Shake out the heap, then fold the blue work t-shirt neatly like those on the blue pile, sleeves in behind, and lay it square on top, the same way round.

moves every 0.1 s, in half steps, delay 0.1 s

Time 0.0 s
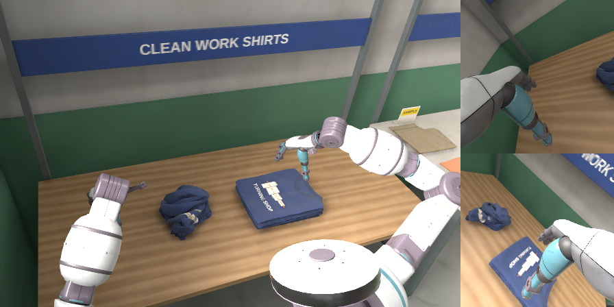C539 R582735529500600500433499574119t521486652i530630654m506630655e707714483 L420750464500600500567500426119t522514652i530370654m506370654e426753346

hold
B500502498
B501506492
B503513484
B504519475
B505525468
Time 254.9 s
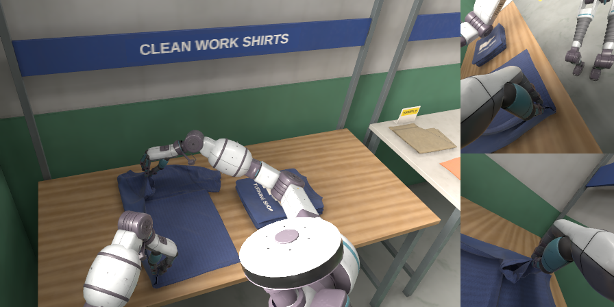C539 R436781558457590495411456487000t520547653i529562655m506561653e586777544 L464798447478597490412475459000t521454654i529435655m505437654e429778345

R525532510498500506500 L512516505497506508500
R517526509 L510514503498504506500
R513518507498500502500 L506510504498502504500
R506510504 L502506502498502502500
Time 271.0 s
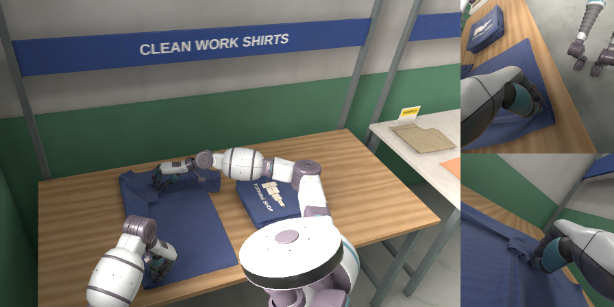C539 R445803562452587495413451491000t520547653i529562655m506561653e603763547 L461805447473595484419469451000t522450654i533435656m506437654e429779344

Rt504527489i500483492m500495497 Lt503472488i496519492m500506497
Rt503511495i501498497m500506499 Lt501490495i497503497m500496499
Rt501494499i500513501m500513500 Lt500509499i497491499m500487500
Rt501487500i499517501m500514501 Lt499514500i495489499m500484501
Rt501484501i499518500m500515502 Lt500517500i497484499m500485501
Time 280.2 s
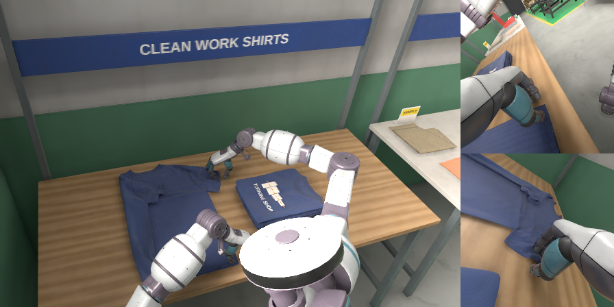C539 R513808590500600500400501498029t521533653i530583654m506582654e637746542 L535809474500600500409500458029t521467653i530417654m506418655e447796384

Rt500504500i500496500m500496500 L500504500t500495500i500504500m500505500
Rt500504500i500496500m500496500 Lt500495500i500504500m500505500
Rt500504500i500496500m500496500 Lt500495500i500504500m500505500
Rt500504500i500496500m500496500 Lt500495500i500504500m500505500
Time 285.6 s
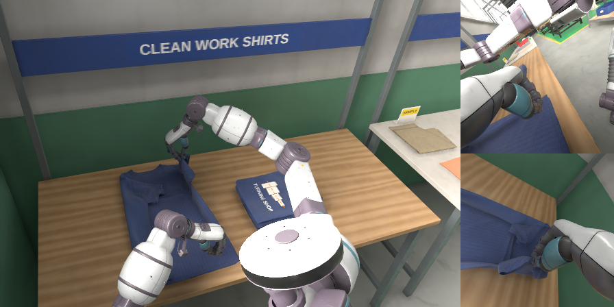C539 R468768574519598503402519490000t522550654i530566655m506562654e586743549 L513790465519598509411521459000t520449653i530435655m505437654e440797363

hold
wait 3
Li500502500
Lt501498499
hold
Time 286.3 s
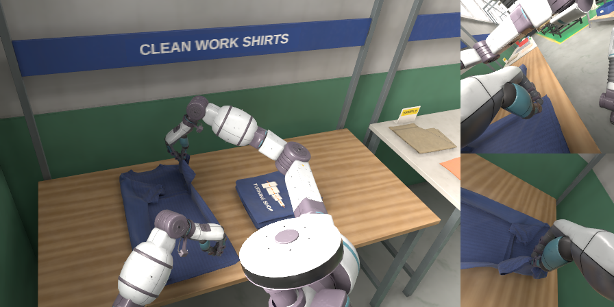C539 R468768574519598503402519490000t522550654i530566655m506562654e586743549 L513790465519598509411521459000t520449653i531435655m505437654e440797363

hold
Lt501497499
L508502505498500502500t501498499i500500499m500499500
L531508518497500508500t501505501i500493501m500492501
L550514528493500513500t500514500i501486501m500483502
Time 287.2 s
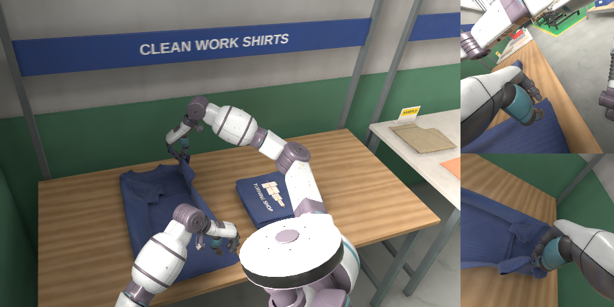C539 R469768575519598503402519490000t522550654i530566655m506562654e586743549 L523794471509600504410509458024t520465653i531419656m505422655e442793376

L534548521497500510500e513498531
L521552514497500508500t501499501i500501500
L508546505t500499500
L504536502
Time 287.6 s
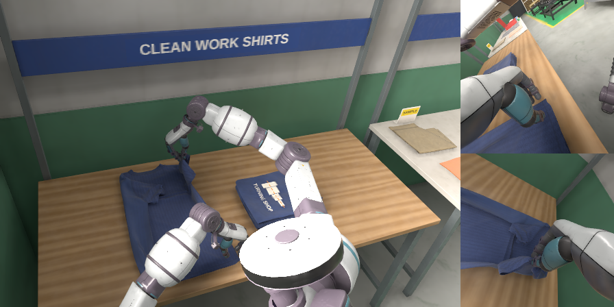C539 R468768575519598503402519490000t522550654i530566655m506562654e586743549 L531804475501600500409500458030t521467653i530417655m505418655e445792384

L500520500
hold
hold
hold
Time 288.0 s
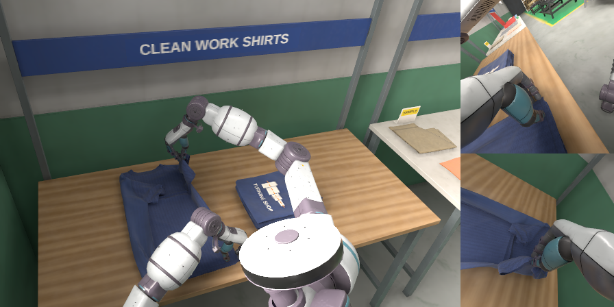C539 R468768574519598503402519490000t522550654i530566655m506562654e586743549 L531809475500600500409500458028t521466653i530418655m505418655e446795383

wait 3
L500502500
hold
L500504500
L500504500
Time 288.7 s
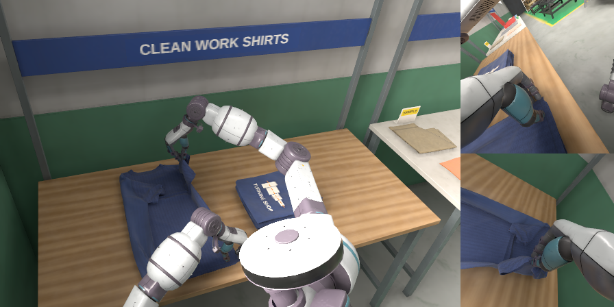C539 R468768575519598503402519490000t522550654i530566655m506562654e586743549 L531809475500600500409500458028t521466653i530418655m505418655e446795383

L500506500
L500506500
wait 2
Lm501499500
L498506500t500498501i500504500m500504500
L496506498t500496501i500506500m500506500
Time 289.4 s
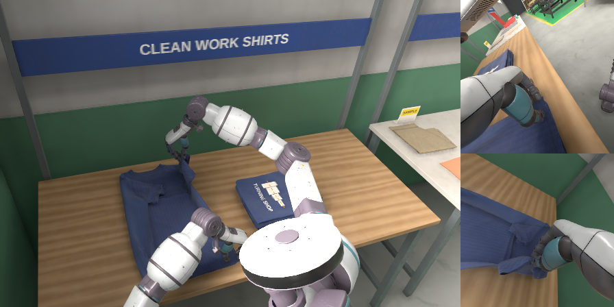C539 R468768574519598503402519490000t522550654i530566655m506562654e586743549 L531809475500600500409500458028t521466653i530418655m506418655e446795383

L494504498t500496500i500506500
L494506498t500494500i500506500m500506500
L494506498t500494500i500506500m500506500
L494504498t500495500i500506500m500506500
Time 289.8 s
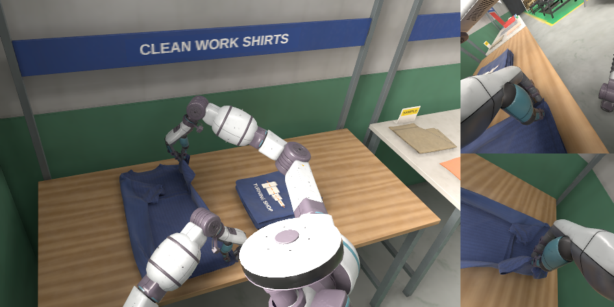C539 R468768574519598503402519490000t522550654i530566655m506562654e586743549 L530809475500600500409500458017t522462653i530424655m506424655e445795382

L494504498t500494500i500507500m500506500
L494506498t500494500i500507500m500506500
Lt500494499i500507499m500506499
L498504498t499494499i500508499m500506499
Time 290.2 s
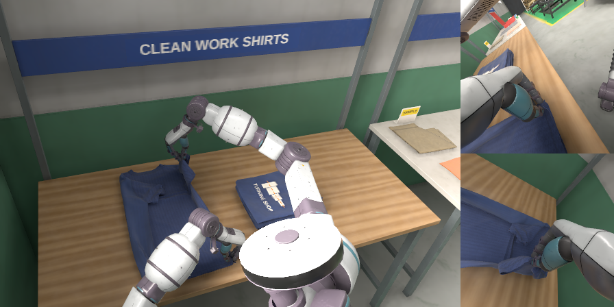C539 R468768574519598503402519490000t522550654i530566655m506562654e586743549 L529809475500600500409500458004t522456654i530432655m506432655e445795381

Lt499498499m500506499
L498506500t500492498i499507498m500502499
Lt502479493i499514494m501506497
Lt503468488i498521491m501509495
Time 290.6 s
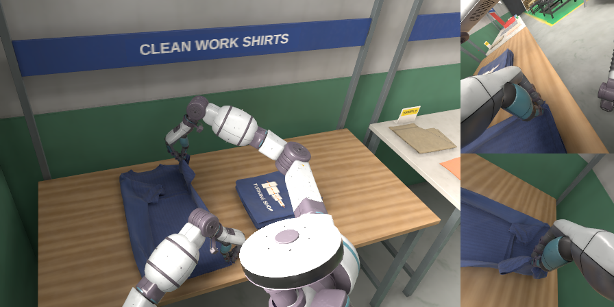C539 R469768575519598503402519490000t522550654i530566655m506562654e586743549 L529809474500600500409500458000t522456654i530435656m505436655e445795381

Lt504466486i498523489m501511494
Li497523490
hold
hold
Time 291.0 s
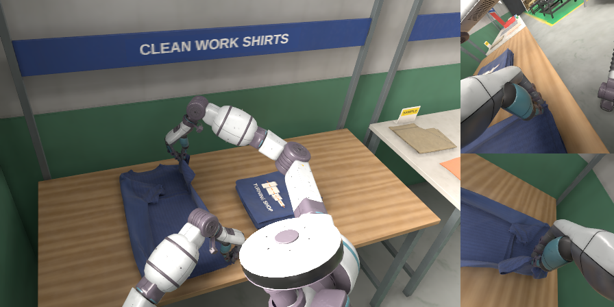C539 R468768574519598503402519490000t522550654i530566655m506562654e586743549 L529809474500600500409500458000t522454654i531435656m505436654e445795381

hold
L492482497502500496500t504467486
L485464493505500492500
L477454490505498490500
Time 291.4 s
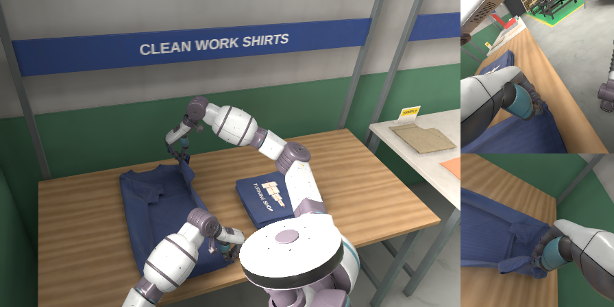C539 R468768575519598503402519490000t522550654i530566655m506562654e586743549 L528807474502600501409502458000t521454654i529435656m505437654e445795380

L473454486505500490500
L469456484505500490500
L465460485505500488500
L463466483505500488500
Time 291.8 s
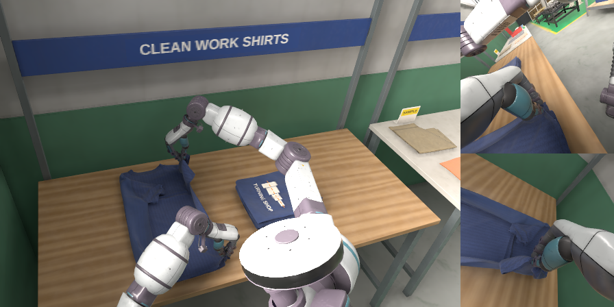C539 R468768574519598503402519490000t522550654i530566655m506562654e586743549 L522798471509599505410511458000t521454654i529434656m505437654e442794375

L460472481503500490500
L465482483503500492500
L471488486504500494500
L483494493502500496500
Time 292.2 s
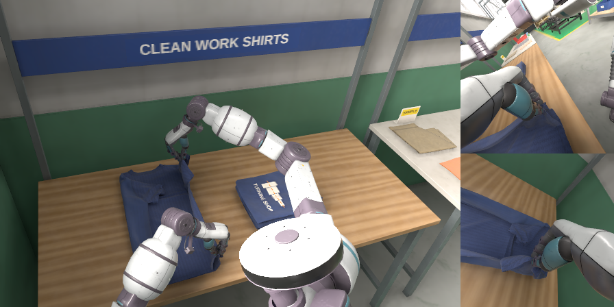C539 R468768574519598503402519490000t522550654i530566655m506562654e586743549 L515792468517598508411518458000t521454654i529434656m505437654e440795368

L494498498
hold
hold
hold
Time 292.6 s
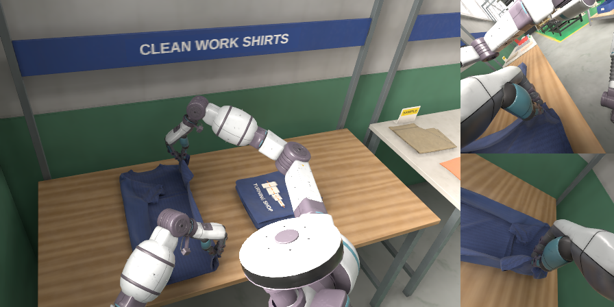C539 R468768575519598503402519490000t522550654i530566655m506562654e586743549 L514792468518598509411520458000t521454654i529434656m505437654e440796366

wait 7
R492500497500500496500 L496500498500500498500
R481502491499500490500 L492500495502500496500
R465504487501498484500 L485502491504500494500
R455506486500498480500 L481504489503500492500
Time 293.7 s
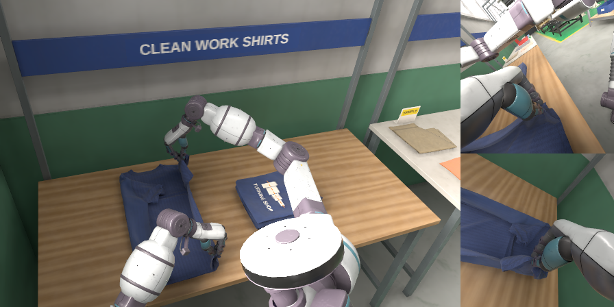C539 R467768574521598503403522490000t522550654i530566655m506562654e583743549 L513792467519598509411521458000t521454654i529434656m505437654e440797365

R450510482502498478500 L479506490503500490500
R450512482502498478500 L479506490503500490500
R450516482502496478500 L481508489505500490500
R448520482504496478500 L481508489505500492500
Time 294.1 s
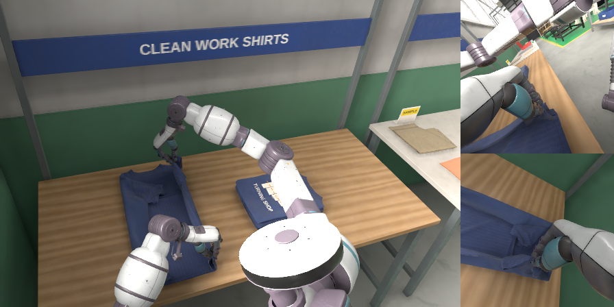C539 R458770571536593504407536489000t522550654i530566655m506562654e566741546 L509793465525596511413527459000t521454654i529434656m505437654e441801359

R446528480504494478500 L481510489503500492500
R448534480504494478500 L481512489503500492500
R450540480504496480500 L481514489505500490500m501508496
R454542482505496482500e423496462 L481516491505500490500e508518471
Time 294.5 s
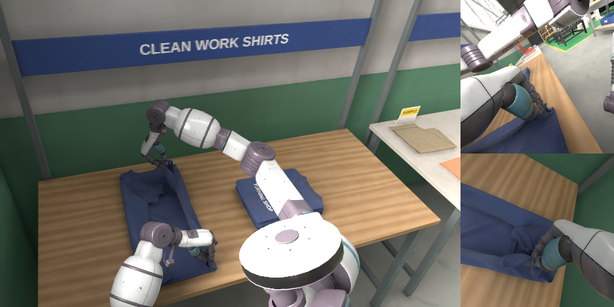C539 R448775567550586506415550486000t522550654i530566655m506562654e547739540 L506795463531594514415534460000t521453653i529435656m505439653e442805353

R456548481505496484500 L483518493503500492500
R461550485505496486500 L483518493503500492500
R467548487503496488500 L488518495503500492500
R475540490 L488516495504500494500
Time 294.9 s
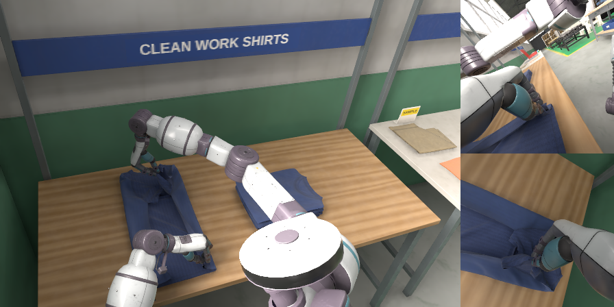C539 R439784564560579510422561486000t522550654i530566655m506562654e531740532 L503798462537591517418541461000t521453653i529435656m505440653e444809348

R483532491502498496500 L492512497504500496500
R490524497502498498500 L496508498502500498500
R494512496 L498504500500500498500
hold
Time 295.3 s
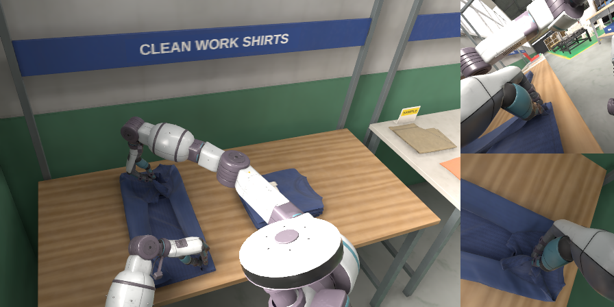C539 R436791562563577511425564485000t522550654i530566655m506562654e524742527 L501800461541589519419545462000t521453653i529435656m505440653e446812345

hold
hold
hold
hold
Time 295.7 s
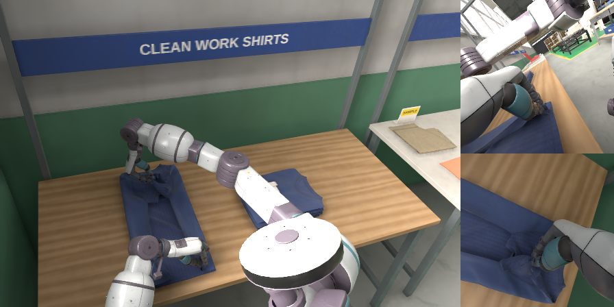C539 R435792562563577512425564485000t522550654i530566655m506562654e524743527 L501801461541589519419545462000t521453653i529435656m505440653e446812345

R498500500 L500502498
R488504497 L494502494
R479510494502500500500 L485504491
R473514490 L479506490502502500500
R475516490 L481508489
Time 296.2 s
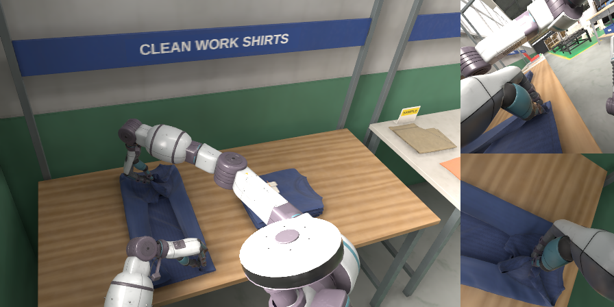C539 R433793561563577512425564485000t522550654i530566655m506562654e522743525 L499801460541589519419545462000t521453653i529435656m505440653e446812344

R479518492502498500500 L483508491
R483522493 L485510493
R486520495 L488510495
R488518495 L490510495
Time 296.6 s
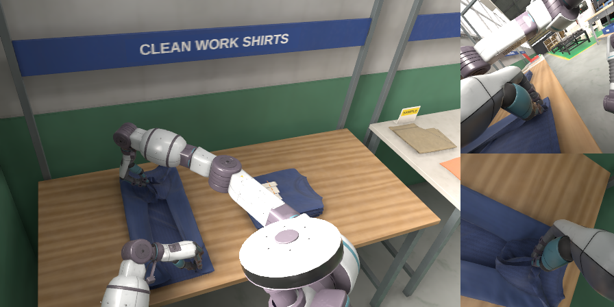C539 R428797560563577513425564485000t522550654i530566655m506562654e517744521 L495803458541589519419546463000t521453653i529435656m505440653e446813342

hold
hold
hold
hold
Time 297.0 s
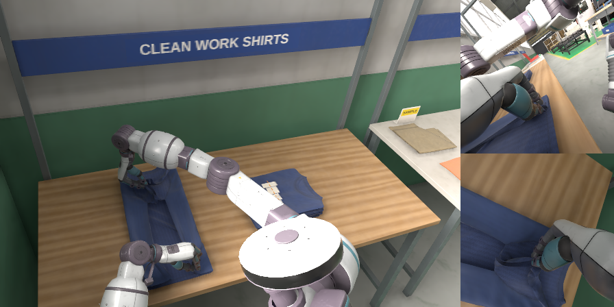C539 R427798559563577513425564485000t522550654i530566655m506562654e515745520 L494804458541589519419546463000t521453653i529435656m505440653e447813340

L500502500
hold
hold
hold
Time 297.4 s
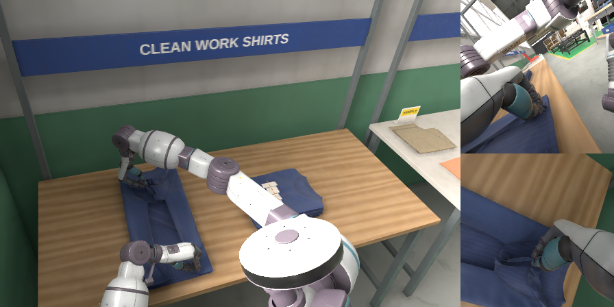C539 R427798559563577513425564485000t522550654i530566655m506562654e515745520 L494804458541589519419546463000t521453653i529435656m505440653e447813340

Rt503532486m500492496
Rt502523490i499485493m500497497 Lt503477491i500516493m501501498
Rt500504497i499501498m500508500 Lt501495497i500499498m500490501
Rt500488499i500515501m500517501 Lt500510499i500487500m500487500
Rt500484500i499515500 Lt500514500i499488498m500484501
Rt500483501i500513500m500513501 Lt500516501i500485499m500487501
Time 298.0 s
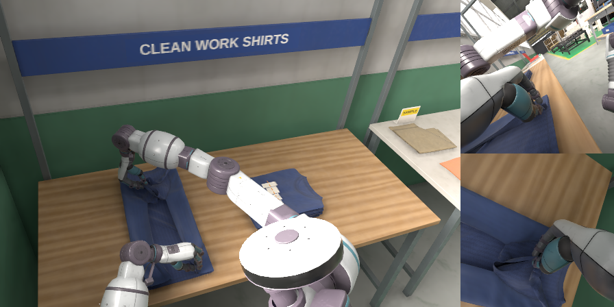C539 R427798559563577513425564485007t522546652i530574655m506573654e515745520 L494804458541589519419546463006t521455652i530428655m506429653e447813340

Rt500492500i500504499m500505500 Lt500507501i500493499
Rt500498500i500499500m500501500 Lt500501501i500498501m500497501
Rt500501500i500498500
Ri500499500
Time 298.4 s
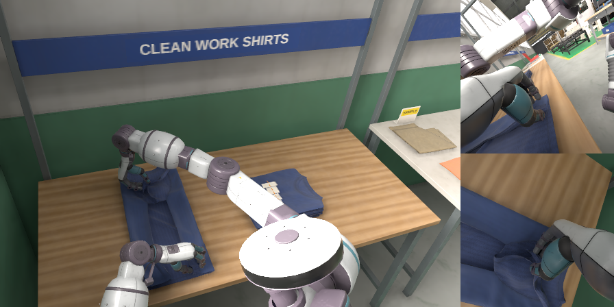C539 R427798559563577513425564485026t522535653i530581655m506581654e515745520 L494804458541589519419546463026t521466653i530419654m506419654e447813340

hold
R500502500498502502500 L500500500498498504500
R500502500498502506500 L498500500496498506500
R500502502497504512500 L498500500495498510500
R500502502495504516500 L498500500493498513500
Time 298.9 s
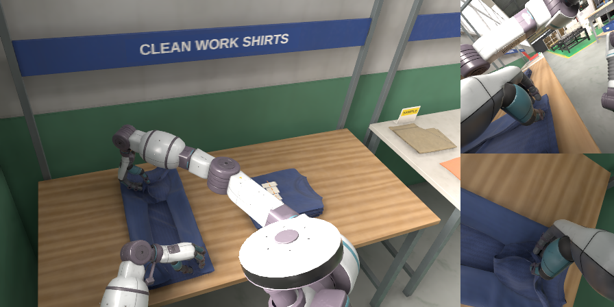C539 R427799559562578512424563486025t521535653i530580654m506580654e517745521 L494805458539590519418543462025t521465654i530420655m506419655e446812340

R500502502495506518500e545506535 L498500500493498515500
R500502500495504518500 L496500500491498515500
R498502500495504518500 L494500498491498517500
R498504502496504520500 L496502498491498517500
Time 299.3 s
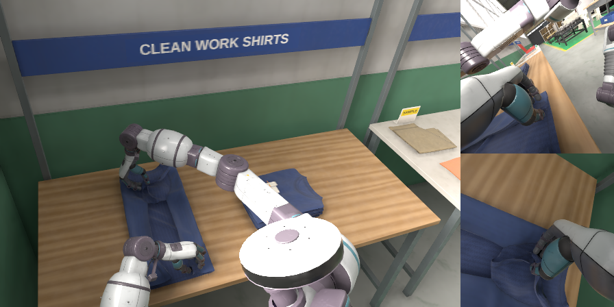C539 R426799559552585508416553487025t521535653i530580654m506580654e525747527 L493805458530594514415533459025t521465654i530420655m506419655e443808342

R496502502498506520500 L496502500493498517500
R496500500498506520500 L496502500493498515500
R496502498497504518500 L494500498491498515500
R494502498497504518500 L494500496491500515500
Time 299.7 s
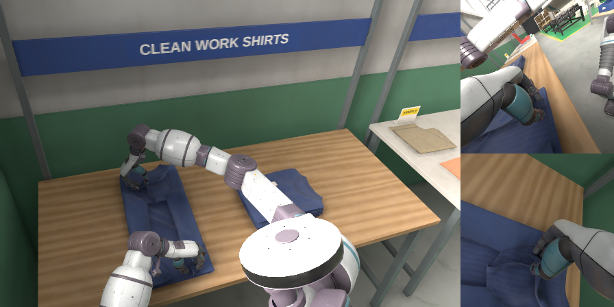C539 R425800559540591505409541489025t521535653i530580654m506580654e534750533 L492805457519598510413521456025t521465654i530420655m506419655e440803344

R492502501497504518500 L492500499493500517500
R492502501496504520500 L492500499493498517500
R490502499498504520500 L492500499491498515500
R486502497497506518500 L492500499491498515500
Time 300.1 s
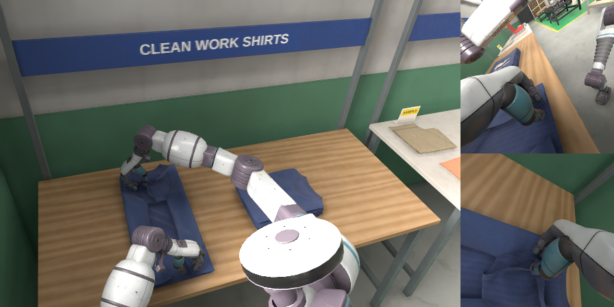C539 R423800559528596503404528490025t521535653i530580654m506580654e541753536 L489806457507600504411508454025t521465654i530420655m506419655e438798347

R482502497497506518500 L490502497491498515500
R480502496497506518500 L486500495491498517500e485468509
R476500496500506520500e519510509 L479500494491498517500e485466507
R473500494500506520500 L475498490493498515500
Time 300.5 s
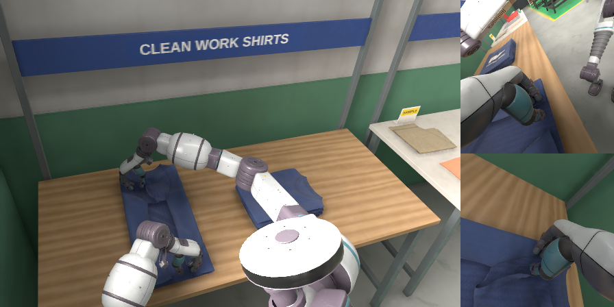C539 R419800558515599500401515494025t521535653i530580654m506580654e545757538 L487806456497600498412496453025t521465654i530420655m506419655e435792349

R469498492499506518500 L467496487493496511500
R467496489499506516500 L461494485495494508500
R469484488499506512500 L463484487498492502500
R477472490501508508500 L469472488502490498500
